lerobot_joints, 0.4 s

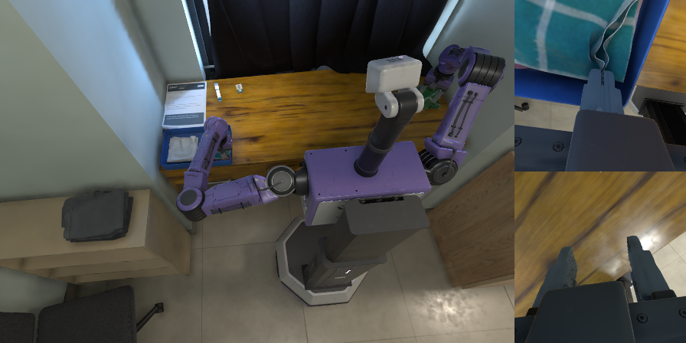R joints 148 15 -22 93 16 -61 26, 494 -455 161, -1 0 -100, -57 -82 0, 56. L joints 119 105 53 120 -69 -103 49, 360 459 50, 0 0 -100, 0 -100 0, 1. Torso joints 667. Base. Camera -342 318 1179, 47 0 -88, -8 -100 -4
{"right_j1.pos": 147.7, "right_j2.pos": 15.1, "right_j3.pos": -21.6, "right_j4.pos": 92.6, "right_j5.pos": 15.9, "right_j6.pos": -61.4, "right_j7.pos": 25.8, "right_grip.pos": 59, "left_j1.pos": 118.6, "left_j2.pos": 104.9, "left_j3.pos": 52.6, "left_j4.pos": 119.6, "left_j5.pos": -68.9, "left_j6.pos": -102.5, "left_j7.pos": 49.3, "left_grip.pos": 1, "t1.pos": 667.5, "forward.pos": 0.0, "left.pos": 0.0, "turn_left.pos": 0.0}

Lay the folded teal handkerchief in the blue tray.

{"right_j1.pos": 147.7, "right_j2.pos": 15.1, "right_j3.pos": -21.6, "right_j4.pos": 92.7, "right_j5.pos": 15.9, "right_j6.pos": -61.4, "right_j7.pos": 25.8, "right_grip.pos": 59, "left_j1.pos": 118.1, "left_j2.pos": 104.9, "left_j3.pos": 52.5, "left_j4.pos": 121.7, "left_j5.pos": -69.3, "left_j6.pos": -102.4, "left_j7.pos": 51.8, "left_grip.pos": 0, "t1.pos": 667.5, "forward.pos": 0.2, "left.pos": 0.0, "turn_left.pos": 0.0}
